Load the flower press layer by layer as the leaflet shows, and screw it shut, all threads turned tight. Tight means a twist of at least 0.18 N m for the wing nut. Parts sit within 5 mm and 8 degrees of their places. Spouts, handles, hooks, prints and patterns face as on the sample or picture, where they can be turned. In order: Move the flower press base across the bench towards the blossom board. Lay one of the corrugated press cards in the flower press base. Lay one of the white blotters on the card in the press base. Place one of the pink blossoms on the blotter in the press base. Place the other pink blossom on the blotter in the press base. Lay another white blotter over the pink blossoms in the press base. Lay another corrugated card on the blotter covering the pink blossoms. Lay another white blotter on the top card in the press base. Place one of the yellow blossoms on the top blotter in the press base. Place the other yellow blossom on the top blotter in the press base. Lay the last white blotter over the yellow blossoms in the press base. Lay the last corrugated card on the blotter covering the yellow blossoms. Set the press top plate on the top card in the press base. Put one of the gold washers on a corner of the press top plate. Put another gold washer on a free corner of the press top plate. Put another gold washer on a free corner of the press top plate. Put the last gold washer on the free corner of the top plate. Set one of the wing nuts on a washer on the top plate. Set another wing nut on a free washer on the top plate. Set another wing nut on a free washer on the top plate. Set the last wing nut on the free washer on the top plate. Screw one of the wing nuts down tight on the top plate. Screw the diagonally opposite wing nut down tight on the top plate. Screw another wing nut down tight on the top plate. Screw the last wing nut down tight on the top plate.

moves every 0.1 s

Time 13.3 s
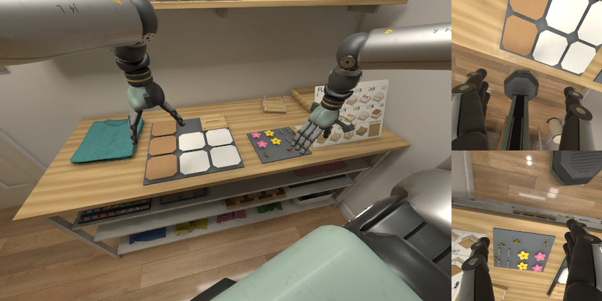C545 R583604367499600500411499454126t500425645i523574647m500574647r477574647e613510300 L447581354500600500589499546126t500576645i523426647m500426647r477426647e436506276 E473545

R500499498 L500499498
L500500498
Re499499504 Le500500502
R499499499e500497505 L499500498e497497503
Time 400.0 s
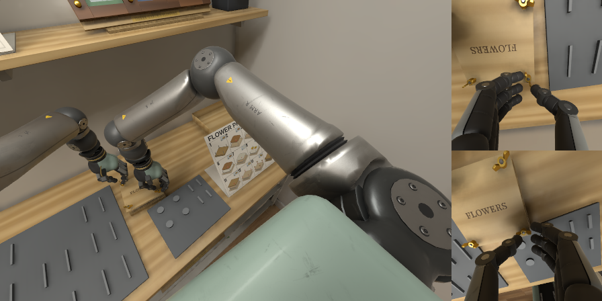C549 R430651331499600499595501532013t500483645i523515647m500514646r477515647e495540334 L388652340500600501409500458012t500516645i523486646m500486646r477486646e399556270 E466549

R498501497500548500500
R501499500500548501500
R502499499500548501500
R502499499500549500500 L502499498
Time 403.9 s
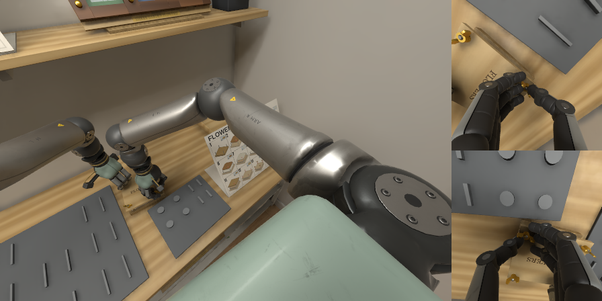C549 R429657331499600499437498423015t500486644i523512646m500520647r477512646e497555337 L388657340501600501405500533005t500511644i523489646m500487647r477489646e400554271 E466549

L501500498500503500500r500499501
R503504499 L500500498500508501500
R503505499 L500500497500512501500
L501500498500513500500
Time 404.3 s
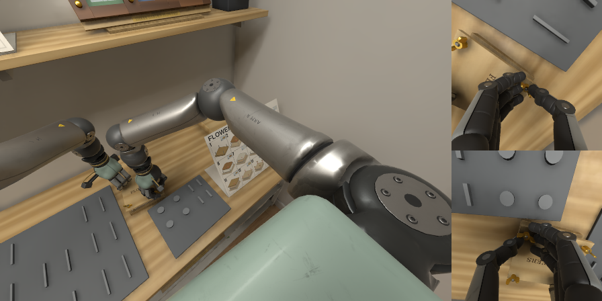C549 R429658331499600499437498423015t500487644i523512646m500520647r477512646e497555337 L388657340500600501410499543007t500512644i523489646m500487647r477488647e399553270 E466549

L500500498500512500500
L500499498500512500500
R502505499 L500499499500513500500e503505503
L501500499500513500500
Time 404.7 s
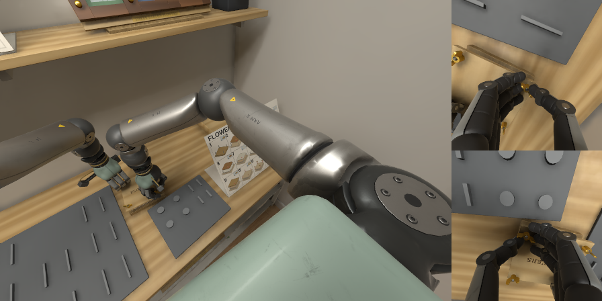C549 R429658331499600499437498423015t500487644i523512646m500520647r477512646e497555337 L388657340500600501419499559008t500512645i523489646m500487647r477488647e399553271 E466549

L501500498500512500500
L500500499500512500500
L500500499500513500500
L501499499500512500500e503506502
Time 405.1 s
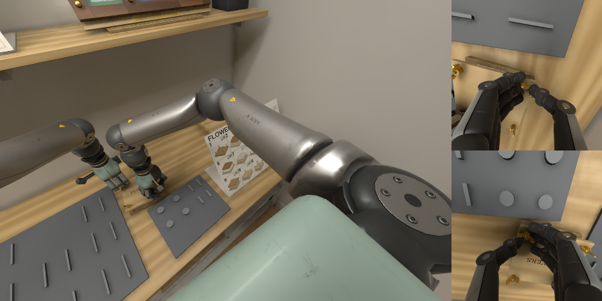C549 R429658331499600499437498422015t500487644i523512646m500520647r477512646e497555337 L388657340501600501432499573008t500513645i523489646m500487647r477488647e399552271 E466549

L501499498500512501500
L500500498500512500500
L501500499500513500500
L501500499500513500500
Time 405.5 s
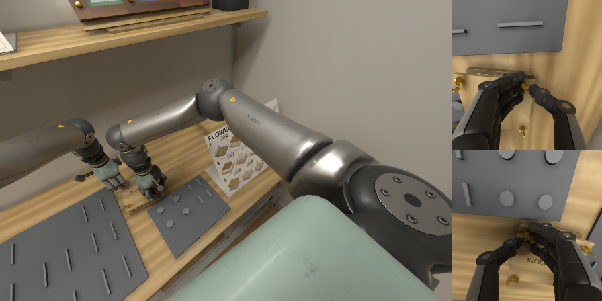C549 R429658331499600499437498422015t500486644i523512646m500520647r477512646e497555337 L388657340500600501447499585009t500513645i523489646m500487647r477488647e399553271 E466549

L501500499500512500500e503506502
L501500499500512500500
L501500499500512500500
L501500498499513500500
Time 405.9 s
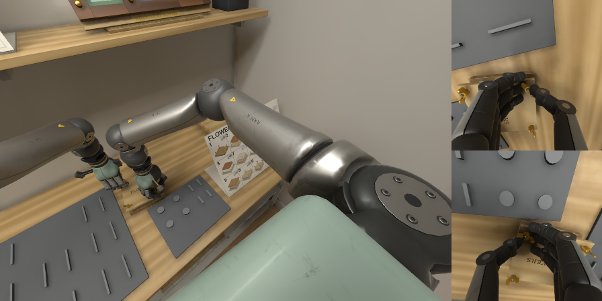C549 R429658331499600499437498423015t500486644i523512646m500519647r477512646e497555337 L388657340500600502464499593009t500514645i523489646m500487647r477488647e399553271 E466549

L501500498499512500500
L501500499500512500500e503505503
L501500499500513500500
L501500498500513500500
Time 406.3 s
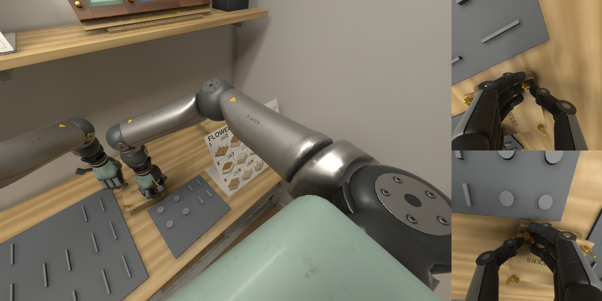C549 R429658331499600499437498423015t500486644i523512646m500520647r477512646e497555337 L388657340500600501480499598009t500514645i523489646m500487647r477488647e400553271 E466549

L502500498500512501500
L502500498500512500500e502503502
L502500499500512500500e503507501
L501501498500512500500
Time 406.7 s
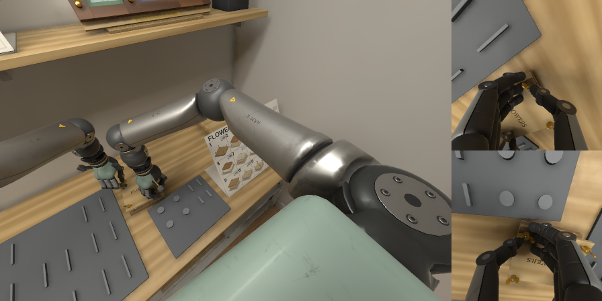C549 R429658331499600499437498423015t500486644i523512646m500519647r477512646e497555337 L388657340500600501498499600010t500514645i523489646m500487647r477488647e399553271 E466549

L502500498500512500500
L502500498499513500500
L502501498499513500500e505508504
L502501498500513500500
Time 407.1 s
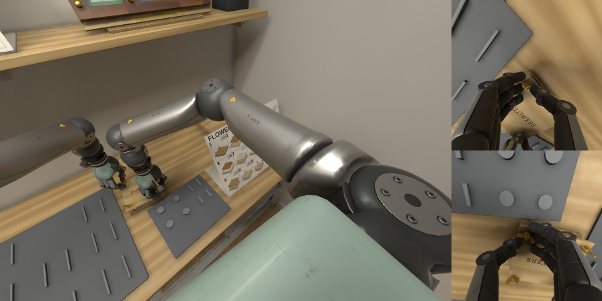C549 R429658331499600499437498423015t500486644i523512646m500519647r477512646e497555337 L388657340500600501517499598010t500515645i523489646m500487647r477488647e400553271 E466549

L502501498500512500500
L502500498499512500500
L502500498499512500500
L502501498500513500500e502506501
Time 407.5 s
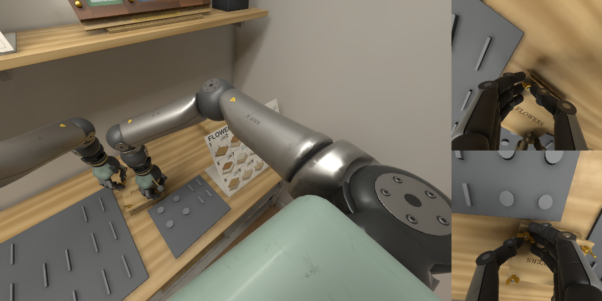C549 R429658331499600499437498422015t500486644i523512646m500519647r477512646e497555337 L388657340500600501537499593009t500515645i523489646m500488647r477488647e400552271 E466549

L502501497500513500500
L502501497500512500500
L502501497499512500500
L502500497499513500500t500500499i500498501m500499500r500499500
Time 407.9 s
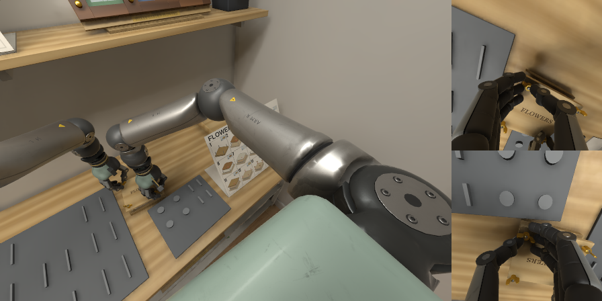C549 R429658331499600499437498422015t500486644i523512646m500519647r477512646e497555337 L388657340500600502554499584009t500515645i523489646m500488647r477488647e400552271 E466549

L502501497500512500500e502506501
L501501497500507500500
Lt500499500i500499500
R503505499
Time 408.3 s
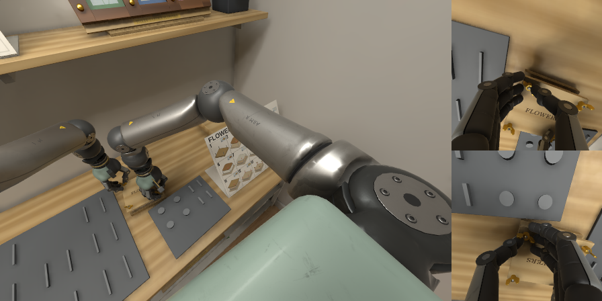C549 R429659331499600499437498422015t500486644i523512646m500519647r477512646e497556336 L388658340500600502564499577011t500516645i523487647m500487647r477488647e400555271 E466549

L502500498t500498500
L501499499500500500500
Lt500497500
hold
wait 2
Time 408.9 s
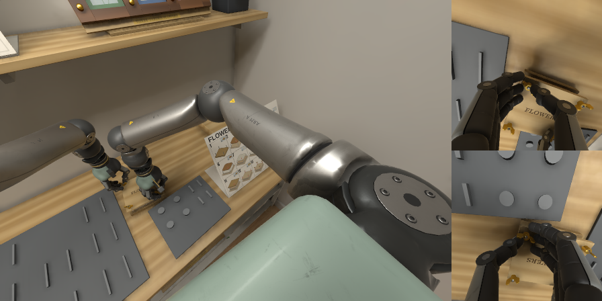C549 R429659331499600499437498423015t500486644i523512646m500519647r477512646e497556336 L388658340500600502564498577010t500515645i523487647m500487647r477487647e400554271 E466549

L501500497499486500500t500498499r500499500
L502499496499474500500t500499499i500498500m500498500r500498500
L502495497500478500500t500500499
L501489498500486500500i500499500
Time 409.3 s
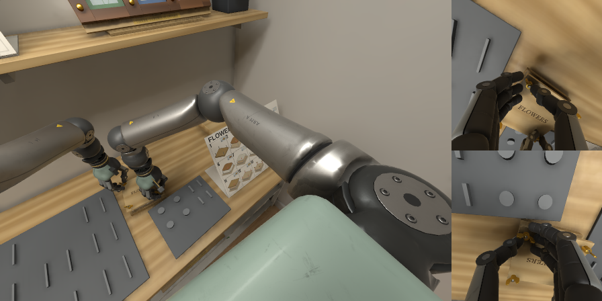C549 R429659331499600499437498423015t500486644i523512646m500519647r477512646e497556336 L388657339500600501540499592012t500515645i523486647m500486647r477486647e399555270 E466549

L502484496500491500500
L504484495500492500500t500501500
L505490494500492500500
L505495494500492500500
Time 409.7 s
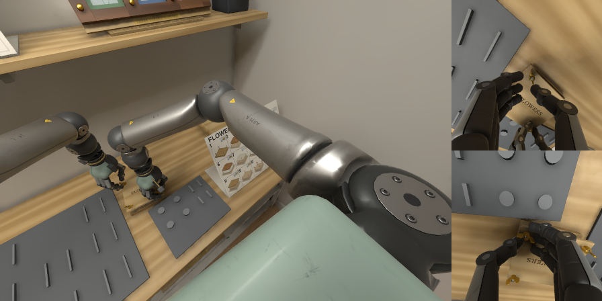C549 R429659331499600499437498423015t500486644i523512646m500519647r477512646e497556337 L389652338500600501528499596013t500516645i523486647m500485647r477486647e396552268 E466549

hold
hold
hold
hold
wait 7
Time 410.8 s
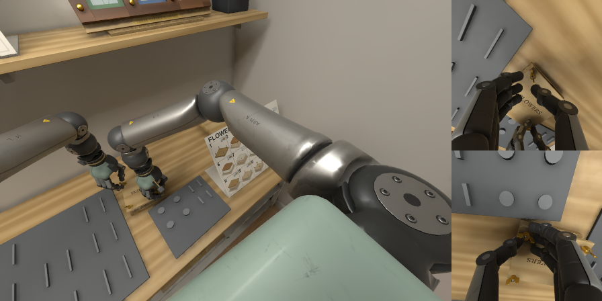C549 R429659331499600499437498423015t500486644i523512646m500519647r477512646e497556337 L390651337500600501526499597013t500516645i523486647m500485647r477486647e395552267 E466549

L499505506500510500500
L497510511500519500500
L499512509500515500500
L501511503
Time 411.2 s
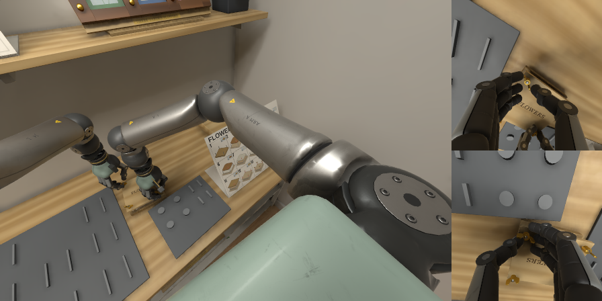C549 R429659331499600499437498423016t500486644i523512646m500519647r477512646e497556336 L389655340500600501543499590013t500516645i523486647m500485647r477486647e400555271 E466549

L501510499
L500509499500504500500
L500505499500524500500
L501501499500542501500
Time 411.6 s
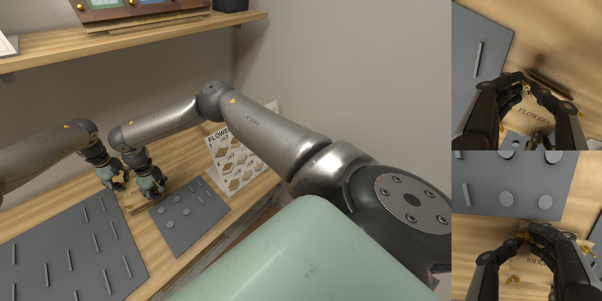C549 R429659331499600499437498423015t500486644i523512646m500519647r477512646e497556337 L389659341501600501557499582013t500516645i523486647m500485647r477486647e402556272 E466549

L501499499500532501500
L501499499500512500500
hold
hold
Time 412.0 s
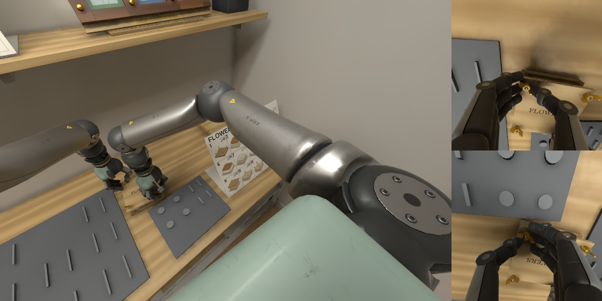C549 R429659331499600499437498423015t500486644i523512646m500519647r477512646e497556337 L389659341500600501578499563013t500516645i523486647m500485647r477486647e402554272 E466549

L502499498500505500500i500502500m500501500r500502500
L502499498500510500500t500497499i500502499m500503499r500503499e502505501
L501500499500512500500t500494498i500504499m500505499r500504499
L501500499500512500500t500495498i500502499m500504499
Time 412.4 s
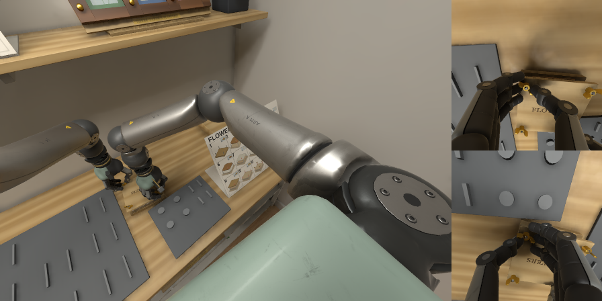C549 R429659331499600499437498423015t500486644i523512646m500519647r477512646e497556337 L389659341500600501585499553012t500515645i523488646m500486647r477488646e402555272 E466549

L501499499500513500500t500497499r500501500
L501499499500513500500
L501499498500512500500
L501499499500512500500
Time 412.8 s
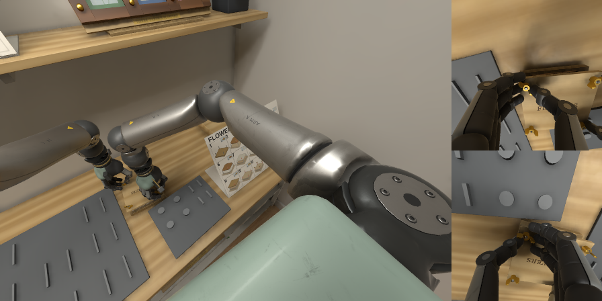C549 R429659331499600499437498423015t500486644i523512646m500519647r477512646e497556337 L389659341501600501593499536011t500514644i523489646m500486647r477489646e402553272 E466549

L500499499500512500500
L501499499500512501500
L501499499500512500500
L500499499500511500500
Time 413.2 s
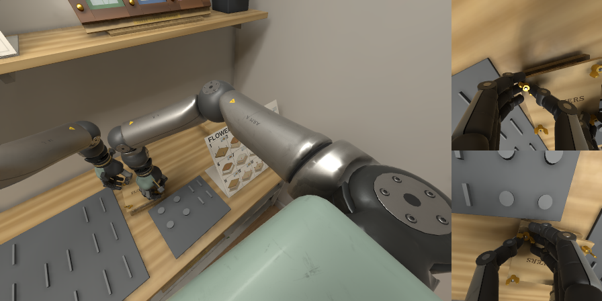C549 R429659331499600499437498423015t500486644i523512646m500519647r477512646e497556337 L389659341500600501598500520011t500514644i523489646m500486647r477489646e403552273 E466549

L500499499501507500500
hold
L501499499500500500500
L501499499
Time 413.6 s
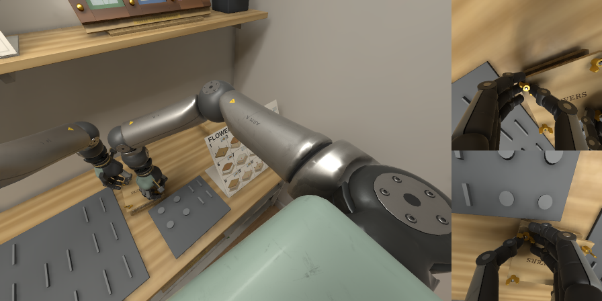C549 R429659331499600499437498423015t500486644i523512646m500519647r477512646e497556337 L389659341500600501599499512011t500514644i523489646m500486647r477489646e402552272 E466549

hold
L501499499500496500500t500499500m500502499
L501496499500475500500m500501500
L501493499500453500500t500501500m500499500
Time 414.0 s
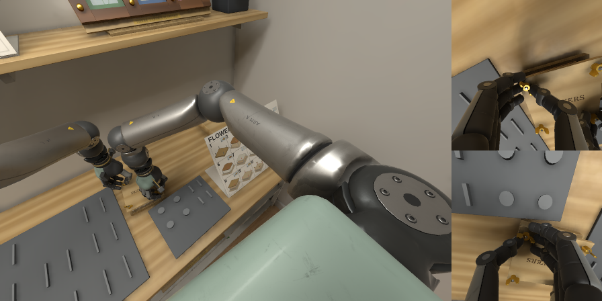C549 R429659331499600499437498423015t500486644i523512646m500519647r477512646e497556337 L389658341500600501596500527010t500514644i523489646m500486647r477489646e402552272 E466549

L502492498500443500500i500499500r500499500
L502491498500443500500i500498500r500497500
L501493499500442500500i500498501
L501496499500441500500i500498501
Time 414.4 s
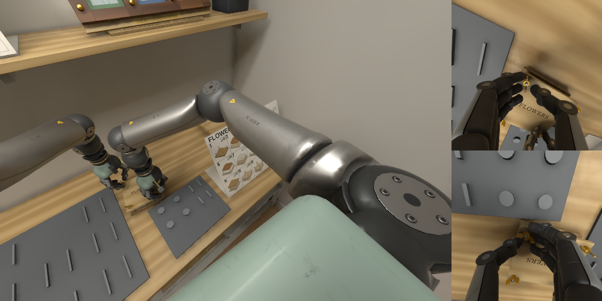C549 R429659331499600499437498423015t500486644i523512646m500519647r477512646e497556337 L389655341500600501551499586012t500515644i523488646m500485647r477488646e400556271 E466549

L502498499500441499500
L502499499500441499500t500501500i500499500r500499500
L501500498500442500500
L501499498500441500500
